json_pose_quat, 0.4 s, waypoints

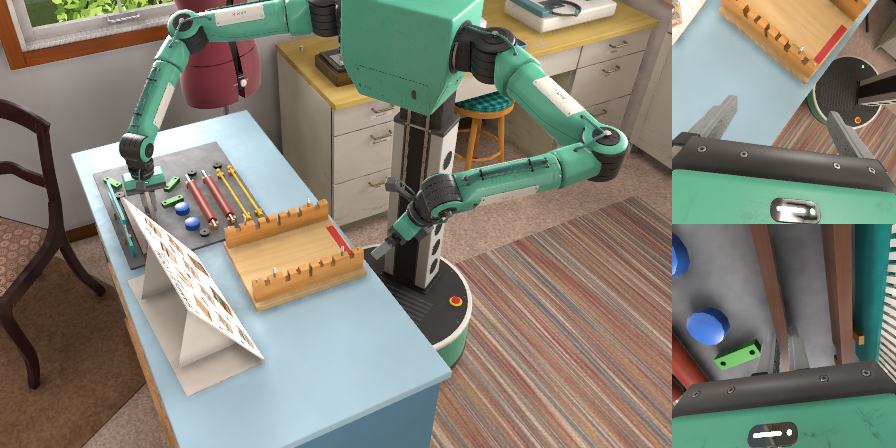R 614 -514 30, 0 1 -100, 82 -57 -1, 11. L 562 244 237, -2 -53 -85, -100 4 1, 110. Base. Camera 1602 760 1267, -64 -41 -65, -54 84 0
{"right": {"position": [0.614, -0.514, 0.030], "rotation": [0.004, -0.886, -0.463, -0.001], "gripper": 0.011}, "left": {"position": [0.562, 0.244, 0.237], "rotation": [0.199, 0.668, -0.692, 0.188], "gripper": 0.110}, "base": [0.000, 0.000, 0.000]}

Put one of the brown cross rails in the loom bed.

{"right": {"position": [0.615, -0.513, 0.042], "gripper": 0.000}, "base": [0.000, 0.000, 0.001]}
